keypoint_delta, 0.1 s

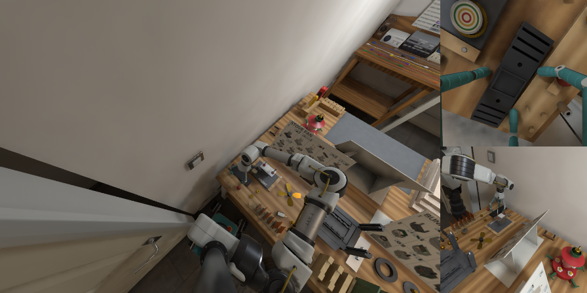R 132 1005 301, -8 99 -9, -70 -12 -71, 87, tips 0 -50 199, 43 25 199, -43 25 200. Base. Camera 1024, 0 88 47, 100 0 0

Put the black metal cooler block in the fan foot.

R500500500493499494506501506t500505500i496497500m504498500 B500500500
